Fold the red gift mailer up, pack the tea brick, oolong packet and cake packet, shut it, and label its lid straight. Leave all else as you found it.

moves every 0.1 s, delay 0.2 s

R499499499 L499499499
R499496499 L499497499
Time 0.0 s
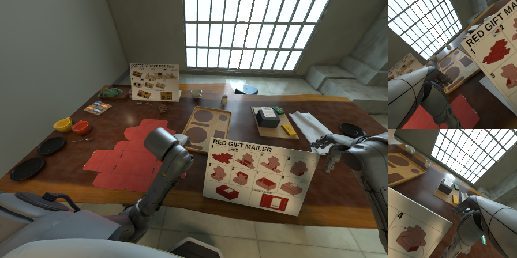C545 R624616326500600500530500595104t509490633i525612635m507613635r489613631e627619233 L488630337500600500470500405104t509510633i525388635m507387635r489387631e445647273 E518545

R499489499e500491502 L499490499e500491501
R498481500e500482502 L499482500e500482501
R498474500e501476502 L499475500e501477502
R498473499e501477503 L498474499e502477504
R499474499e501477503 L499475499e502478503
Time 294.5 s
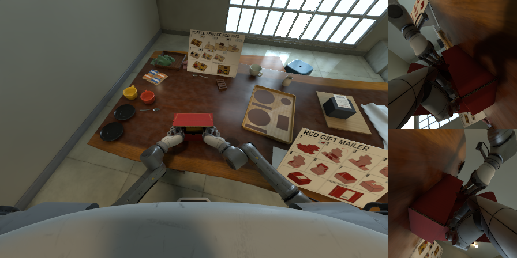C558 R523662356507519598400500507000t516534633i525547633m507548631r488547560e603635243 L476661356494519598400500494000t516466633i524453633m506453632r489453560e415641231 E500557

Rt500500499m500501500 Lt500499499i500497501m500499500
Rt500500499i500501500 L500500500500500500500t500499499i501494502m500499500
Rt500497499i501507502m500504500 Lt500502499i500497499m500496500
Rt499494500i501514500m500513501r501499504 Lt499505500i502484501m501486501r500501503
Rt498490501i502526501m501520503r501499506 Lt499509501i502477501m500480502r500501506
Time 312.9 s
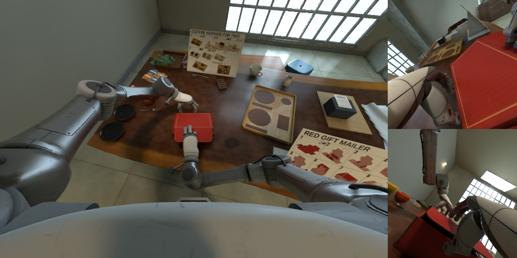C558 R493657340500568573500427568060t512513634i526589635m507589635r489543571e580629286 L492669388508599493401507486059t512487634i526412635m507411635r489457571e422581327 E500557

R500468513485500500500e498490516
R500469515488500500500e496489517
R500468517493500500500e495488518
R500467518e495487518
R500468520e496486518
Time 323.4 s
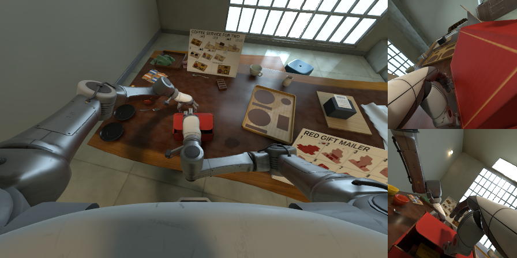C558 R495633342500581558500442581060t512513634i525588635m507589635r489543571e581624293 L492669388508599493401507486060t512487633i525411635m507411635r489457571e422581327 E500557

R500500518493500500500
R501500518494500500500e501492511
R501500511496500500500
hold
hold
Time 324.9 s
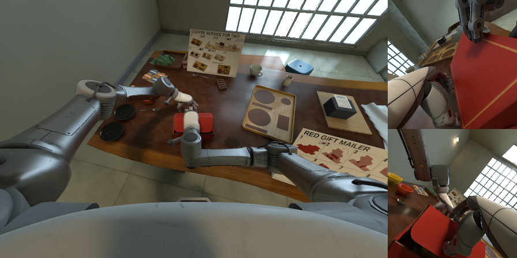C558 R494646354501587549501451587060t512513634i525588635m507589635r489543571e581623295 L492669388508599493401507486060t512487633i525411635m507411635r489457571e422581327 E500557

R501514514489500501500e498496507
R500508508492500501500t500502500
hold
R500500500t501504500 Li501500500
R500500500500499500500t501505500r500500502
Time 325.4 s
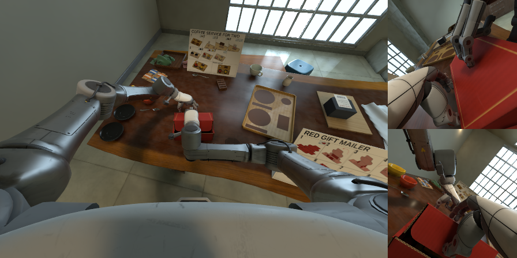C558 R494654359501592538501462592063t512510634i525588635m507589635r489543570e580622296 L492669388508599493401507486060t512488634i525411635m507411635r489457571e422581327 E500557

hold
Rt501506500r500501503 Lt500499499
Rt501507500
R501506498
R501512497t501508500r500501503 Lt500499500
R500513495499499500500
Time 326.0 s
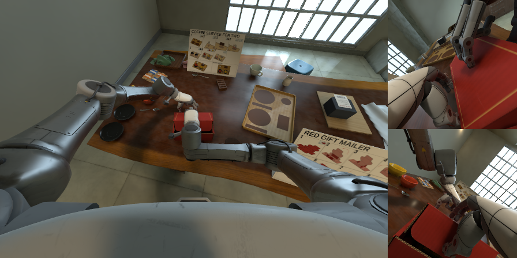C558 R494654359501593538500462593062t512510634i525588635m507589635r489543570e580622297 L492669388508599493401506486060t512487634i525411635m507411635r489457571e422581327 E500557

R500510494496499501500t501507500 Li502501500
R501505493491500501500t501507500r500499502 Li502501501
R501503492486500500500r500499500e498497504
R500506491483500500500m500498500r500499499e497496506
R500510492483500500500m500496500r500500498 Lt500501500
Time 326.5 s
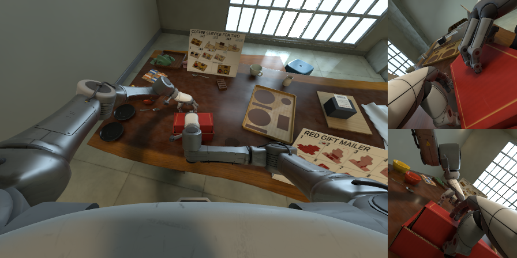C558 R494659357500595532500468595061t513514634i525589635m507591635r489544573e580623294 L492669388508599493401507486059t513486634i526412635m507411635r489457571e422581327 E500557

R500513493485500500500t500501500
R500512495488500500500t499496500m499495500 Li499499499
R500508497493500500500t499495500
Rt499495500m500496500
hold
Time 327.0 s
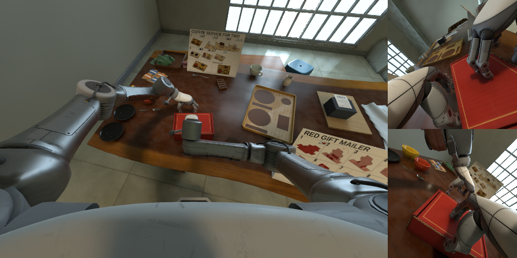C558 R494664353500600505500495600055t513518634i525588635m507590635r489544572e578622296 L492669388508599493401507486059t512487634i527412636m507411635r489457571e422581327 E500557

hold
R501500498i501500501 L501492502
R501494498 L500485506
R504483498 L497481507
R507473498m500502501e506492508 L494479504
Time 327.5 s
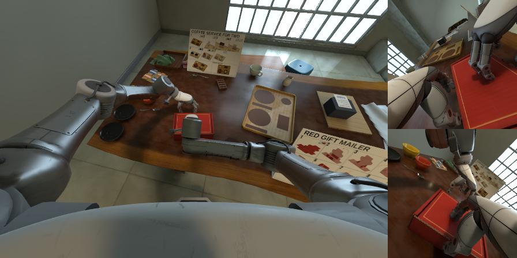C558 R494664352500600503500497600059t512513634i526589636m507587635r489544571e578622296 L492667389508599493401507486060t512487634i526411635m507411635r489457571e422581327 E500557

R511469496e510490509 L490475501
R513470495i500500499 L484473499
R509480497m500501500 L480472498
R503492499 L480475496
L487484497
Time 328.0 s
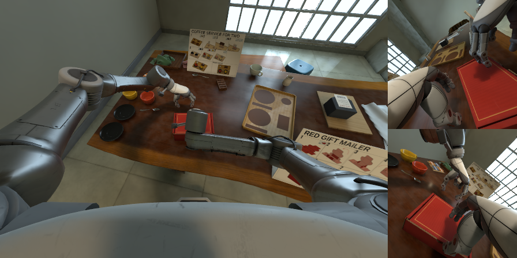C558 R499650351500600503500497600059t512513634i526588636m507588636r489544571e582619298 L486655391507600493401506486060t512487634i526411635m507411635r489457571e416572328 E500557

hold
hold
L501499499
hold
hold
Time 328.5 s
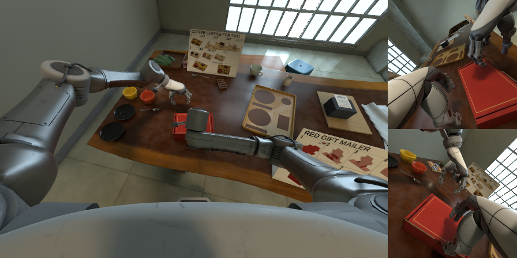C558 R499650351500600502500498600059t512513634i526589635m507588636r489544571e583619299 L482650390508599493401507486060t512487634i526411635m507411635r489457571e410566328 E500557

Rt500499500i499501501m500500499
Rt499494501i497507502m499488495
Rt498486501i495515501m498471480
Rt497481499i494519499m499463460
Rt497483498i493515498m501472457
Ri495509498m501487469
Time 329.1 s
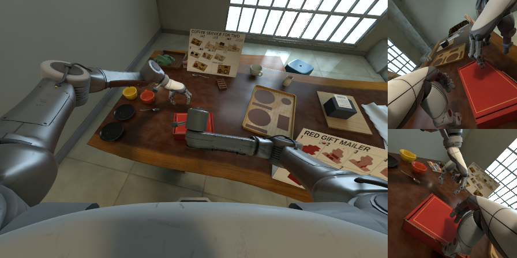C558 R499650351500600503500497600063t511507635i523596637m506575629r489544571e583619299 L482650390508599493401507486060t512487634i526411635m507411635r489457571e410566328 E500557

hold
Rm500499493
Rm500501496
R513496499499501500500t501505501i500493501 L493496489500499500500
R534490500499502501500t501509501i500490501 L481491472501498499500
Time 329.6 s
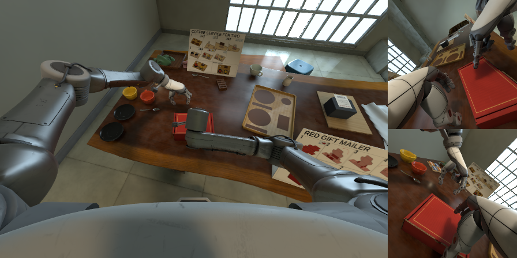C558 R499650351500600503500497600074t509490633i516612634m506546583r489544571e583619299 L482650390508599493401507486060t512487634i526411635m507411635r489457571e410566328 E500557

R550486500499503501500t502511501i500488501e543490490 L470486459501496499500
R555485500498503501500t502511500i500490500e546486489 L466484455501496499500
R556485501498503501500t502509500i500489500e545485487 L465484457501496499500
R555486501498503500500t502509500i500489500e542484485 L466485461501495498500
R554486502497505500500t502510500i500489500e539483485 L465484464501495498500
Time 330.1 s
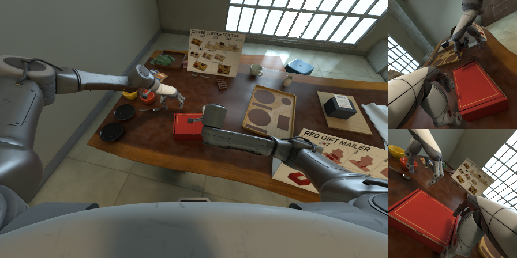C558 R518645351499600500504500600056t511502634i516599636m506547581r489544571e598616295 L471645376509600495402508481060t512487634i526411635m507411635r489457571e390558320 E500557

R553486502496507501500t502510500i500489500e536483485 L464482465501495498500
R552486501495508502500t502509500i500489500e533482485 L462482466501495498500
R552486501495508502500t502509500i500495500e532480484 L462482467501495498500
R552485501495508502500t501503500i500499500e530479484 L461481469501495499500
R551486501495509502500t500505499i501491498m500500498r500500499e528479484 L461481470501495499500
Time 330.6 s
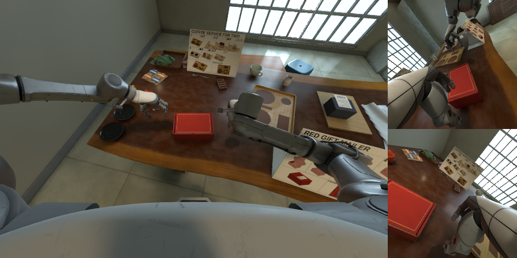C558 R546638353496600494514506599033t513516634i516582636m506547581r489544571e620607285 L452636357512599500405512472060t512487634i526411635m507411635r489457571e367548300 E500557

R552486501496509501500t500498500i500498500m501500500r499500500e527477483 L460480471501495498500
R552486501496508501500t500501500r499500500 L459480473501495498500
R552486501495508502500t500501500i499501500m500500501r500500501 L458480475501495499500
R553487502495509502500t501514498i501487497m500500498r501500498 L458479477501494499500
R552486502495509501500t500501500i499500500m499500500r501500500 L467483483501495499500
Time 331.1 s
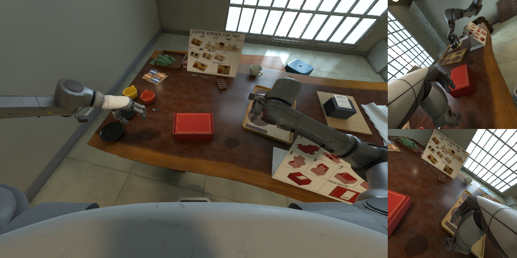C558 R573631354490599487528515595026t514520634i517577635m507547580r489544571e635595276 L431626343515599505408515463060t512487634i526411635m507411635r489457571e353539275 E500557

R552486501495508501500t500502500i500500501 L484491492
R552486502496508502500t499495501i499508502m500500501 L496498498
R553487502496508502500
R552487501495509502500
R552486500495509501500
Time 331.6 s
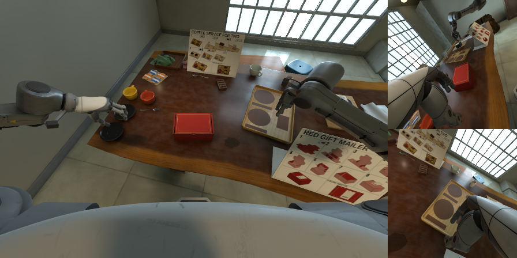C558 R601624355484597480541525587020t514525634i517575636m506547580r490543571e646582267 L418620336515599507411517458060t512487634i526411635m507411635r489457571e349533260 E500557

R551485500495508501500
R551486500495508502500
R552486501496509502500
R551486501496509501500
R551486501495509501500
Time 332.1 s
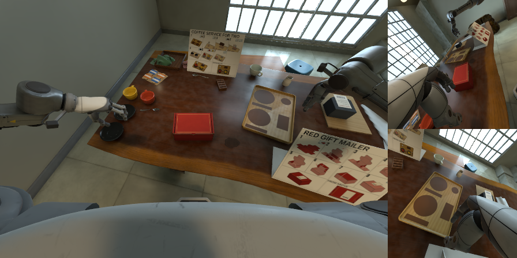C558 R628617355476593474553535577023t514524634i516578636m507547580r490544571e650571262 L418620336515599507411517458060t512487634i526411635m507411635r489457571e349533260 E500557

R552486500495509501500 L500499499
R551486500495509501500
R551486500495509501500
R539489500496507501500
R519494500
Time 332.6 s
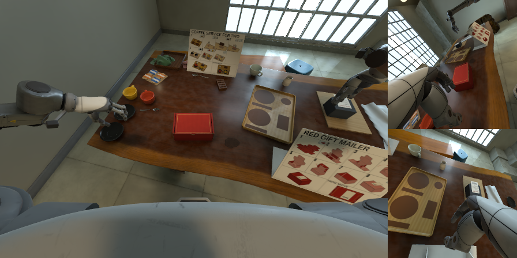C558 R656610356467590470563544564023t514524634i516578636m507547580r490544571e651564266 L418620336515599507411517458060t512487634i526411635m507411635r489457571e349533260 E500557

hold
hold
hold
hold
hold
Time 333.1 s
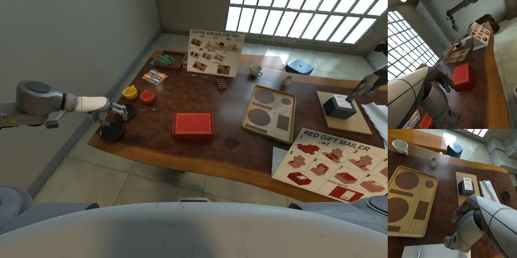C558 R666607357464588469566547558023t514524634i516578636m507547580r490544571e650562270 L418620336515599507411517458060t512487634i526411635m507411635r489457571e348533259 E500557

R499500500 L500500500
hold
L499500499
hold
hold
hold
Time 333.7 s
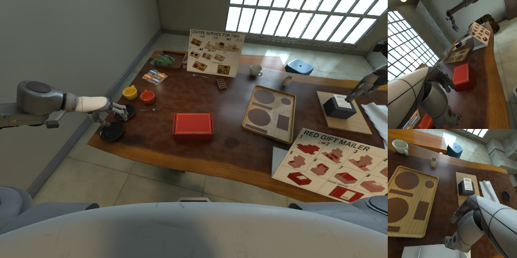C558 R666607357465588469567547558023t514524634i516578636m507547580r490544571e649562270 L418620336515599507411517458060t512487634i526411635m507411635r489457571e349533260 E500557

B499497501
B497492504
B495486507
B494481510
B492475513
B490469515
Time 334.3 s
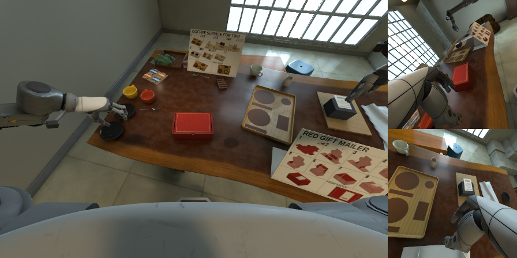C558 R666607357465588469567547558023t514524634i516578636m507547580r490544571e651562270 L418620336516599507411517458060t512487634i526411635m507411635r489457571e350533259 E500557

B488464518
B487459520
B486454523
B485450525
B483446527
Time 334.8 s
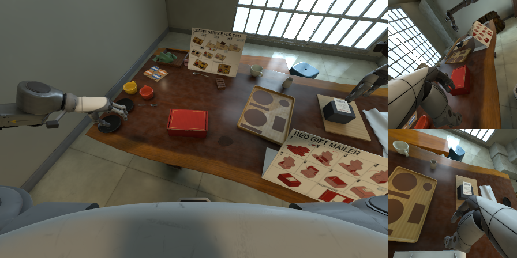C558 R666607357465588469567547558023t514524634i516578636m507547580r490544571e650562270 L418620336515599507411517458060t512487634i526411635m507411635r489457571e349533260 E500557

B482442529
B481438531
B480436532
B479434533
B479431534
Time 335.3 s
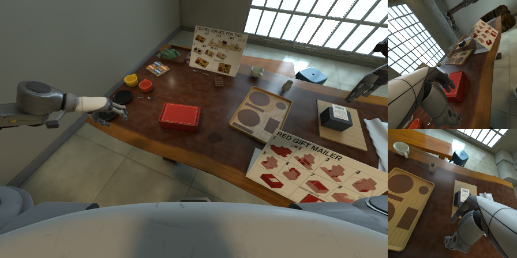C558 R666607357465588469567547558023t514524634i516578636m507547580r490544571e650562270 L418620336515599507411517458060t512487634i526411635m507411635r489457571e349533260 E500557

B479429534
B479429535
B478428536
B478428536
B479429535
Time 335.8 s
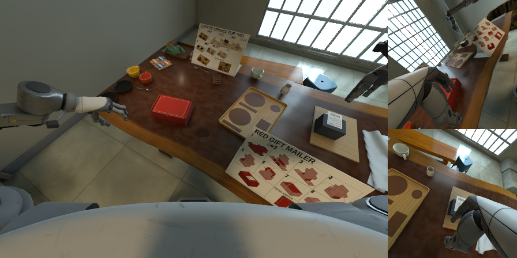C558 R666607357465588469567547558023t514524634i516578636m507547580r490544571e650562270 L418620336515599507411517458060t512487634i526411635m507411635r489457571e349533260 E500557

B479430535
B479432534
B479433533
B480435532
B481438531
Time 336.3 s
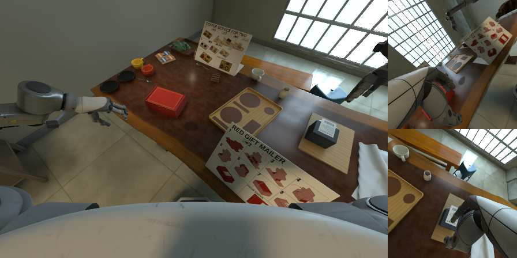C558 R666607357465588469567547558023t514524634i516578636m507547580r490544571e649563270 L417620336515599507411517458060t512487634i526411635m507411635r489457571e348533260 E500557

B482441530
B483445527
B485449525
B486454523
B487458521
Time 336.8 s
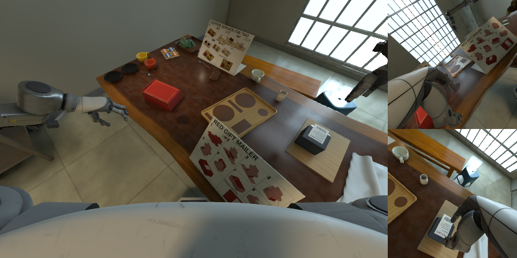C558 R666607357465588469567547558023t514524634i516578636m507547580r490544571e649563271 L417620336515599507411517458060t512487634i526411635m507411635r489457571e348533260 E500557

B488463518
B490468516
B491474513
B493480510
B495485508
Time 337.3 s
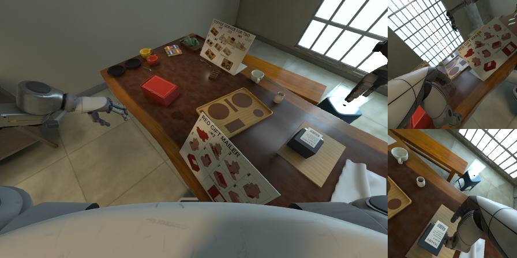C558 R666607357465588469567547558023t514524634i516578636m507547580r490544571e649562271 L417620336515599507411517458060t512487634i526411635m507411635r489457571e348533260 E500557

B497491505
hold
hold
hold
R499500499 L499501499
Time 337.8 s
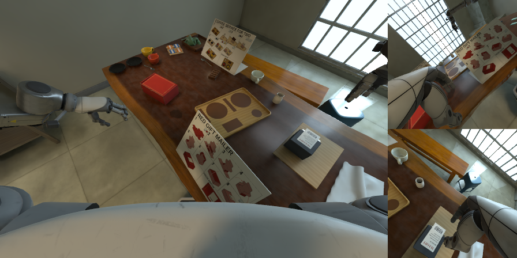C558 R665607357465588469567547558023t514524634i516578636m507547580r490544571e649562270 L417620336515599507411517458060t512487634i526411635m507411635r489457571e348533260 E500557

R500506498e499508502 L500506498e500508502
R500513498e499515502 L500513498e500515502
R500519499e499520502 L500519499e500520503
R500522499e499522503 L500523500e500523503
R499523499e499523502 L499523499e500524503
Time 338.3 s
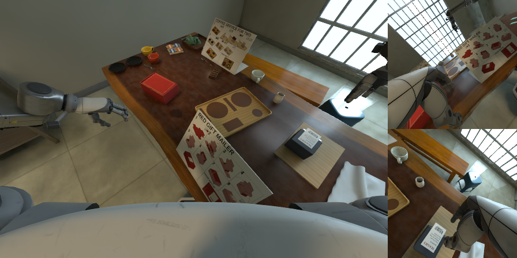C558 R666608357465588469567547558023t514524634i516578636m507547580r490544571e649563270 L417621336515599507411517458060t512487634i526411635m507411635r489457571e348533260 E500557

R499519499e499520502 L499519499e500520502
R499517498e499519502 L499518499e500519502
R500517498e499519502 L500517498e500519502
R500517499e499518503 L500517498e500519502
R499514499e499517503 L500515499e501517502
